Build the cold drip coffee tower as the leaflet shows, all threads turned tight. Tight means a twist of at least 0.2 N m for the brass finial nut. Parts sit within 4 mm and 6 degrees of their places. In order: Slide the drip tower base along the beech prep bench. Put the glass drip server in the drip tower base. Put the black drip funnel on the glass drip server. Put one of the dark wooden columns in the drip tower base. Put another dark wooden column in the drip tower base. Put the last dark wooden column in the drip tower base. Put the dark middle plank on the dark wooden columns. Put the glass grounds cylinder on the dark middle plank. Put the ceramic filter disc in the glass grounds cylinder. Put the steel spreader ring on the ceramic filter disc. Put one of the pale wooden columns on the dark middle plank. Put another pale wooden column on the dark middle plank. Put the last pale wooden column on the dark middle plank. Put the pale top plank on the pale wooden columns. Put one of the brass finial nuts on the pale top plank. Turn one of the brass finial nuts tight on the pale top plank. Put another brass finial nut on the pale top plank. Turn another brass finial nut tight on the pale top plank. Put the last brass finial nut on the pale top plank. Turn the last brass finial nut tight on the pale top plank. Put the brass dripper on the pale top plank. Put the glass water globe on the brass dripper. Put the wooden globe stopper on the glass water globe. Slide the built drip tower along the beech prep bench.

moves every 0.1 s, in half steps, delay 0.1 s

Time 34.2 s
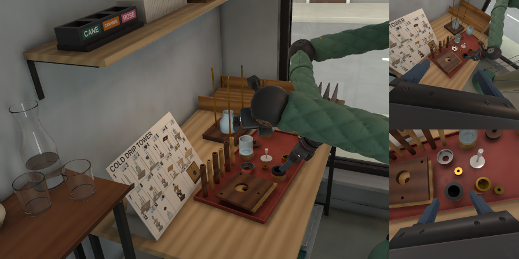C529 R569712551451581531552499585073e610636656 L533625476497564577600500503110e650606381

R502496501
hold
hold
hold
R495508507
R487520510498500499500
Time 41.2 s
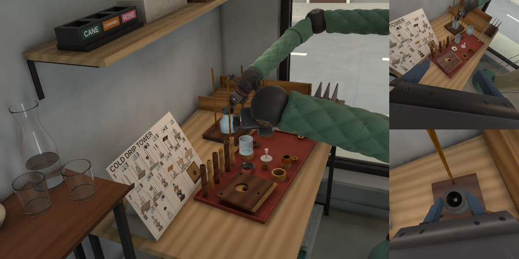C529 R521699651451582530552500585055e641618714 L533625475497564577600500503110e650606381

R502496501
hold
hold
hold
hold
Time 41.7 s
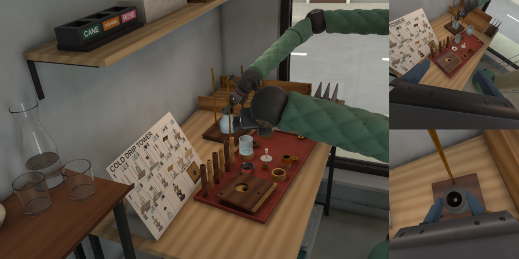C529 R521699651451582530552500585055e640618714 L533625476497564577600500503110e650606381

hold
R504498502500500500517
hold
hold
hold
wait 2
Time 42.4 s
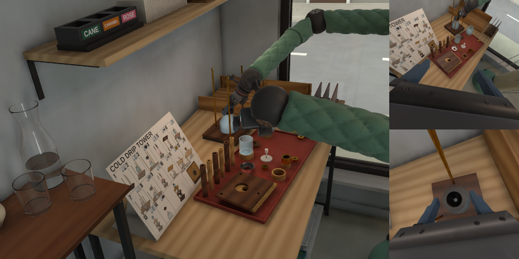C529 R521700651451582530552500585072e640618714 L533625476497564577600500503110e650606381

R504492500
R515476495
R526460489
R535448482
R543446474
R553454461501498503500
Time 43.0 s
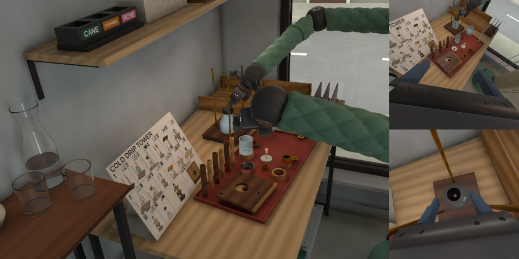C529 R526691647451582530552500585072e643613716 L533625476497564577600500503110e650606381

R557470446503498503460
R548484420503496503500
R527494403503496503500
R507500393502496505500
R492502389504496506500
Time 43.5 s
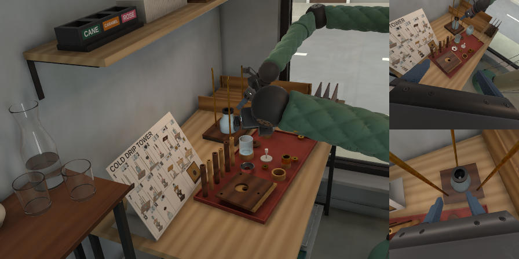C529 R536686631448580530550500587044e639612713 L533625475497564577600500503110e650606381

R482502391504496506500
R478502396502496505500
R475502397501494507500
R472502395503494508500
R469502396503494508500
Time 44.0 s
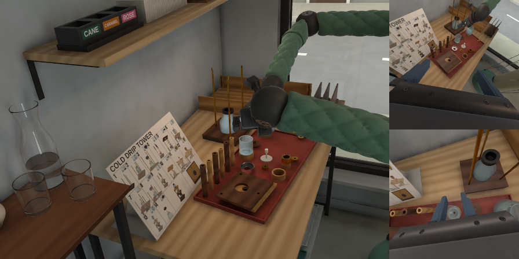C529 R531688603443576530547500588032e624615693 L533625475497564577600500503110e650606381

R469502396503494508500
R466502398503494508500
R466500398503494508500
R467502396501494507500
R467502396501496507500
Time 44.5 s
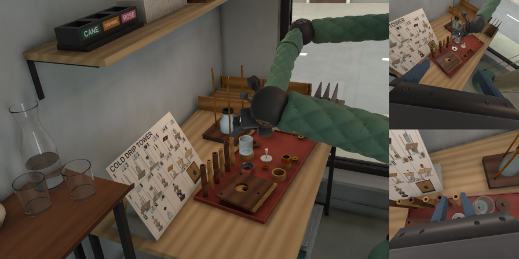C529 R522689575437571530542499591032e611618669 L533625475497564577600500503110e650606381

R468500398501496507500
R468500398501494507500
R468500398501494507500
R468500398501496507500
R470498404502496505500
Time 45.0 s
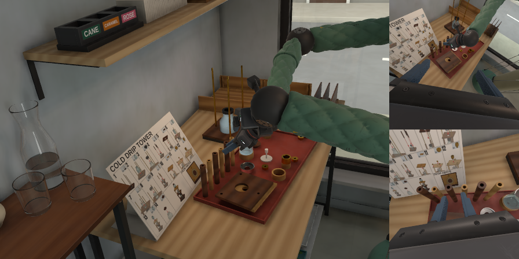C529 R512690548432567529539500592032e604620643 L533625475497564577600500503110e650606381

R474498410502496505500
R482496434
R489496459
R494496482499498502500
hold
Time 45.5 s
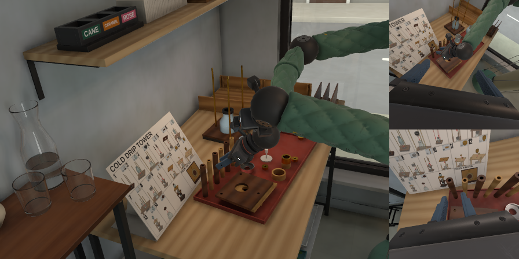C529 R505691527429565528537499593032e602622621 L533625475497564577600500503110e650606381

hold
hold
hold
hold
hold
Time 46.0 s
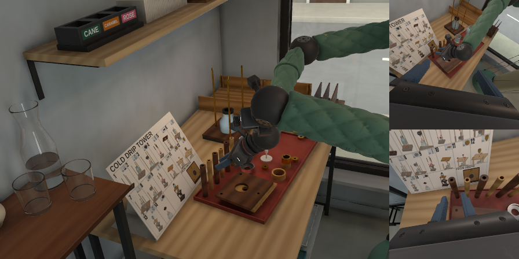C529 R505691526429564528536500593032e602622621 L533625475497564577600500503110e650606381

R504496502
hold
hold
R489508506
R475522514e503536471
R459536520
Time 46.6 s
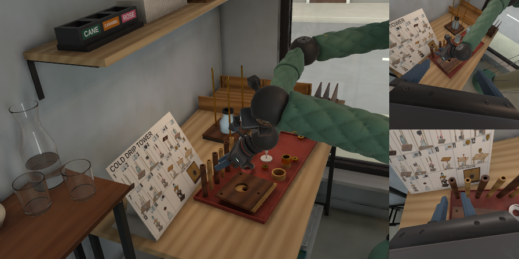C529 R502693528429564528536500593032e602624620 L533625475497564577600500503110e650606381

R451544523
R447544524
R455540520
R465530516499500502500
R478518512
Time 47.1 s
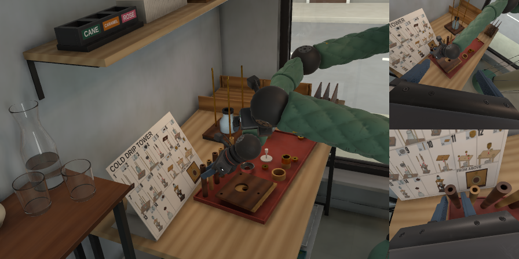C529 R490704532429564528536500593032e603630616 L533625475497564577600500503110e650606381

R491508507
hold
R502496501
R502496501500500500481
hold
hold
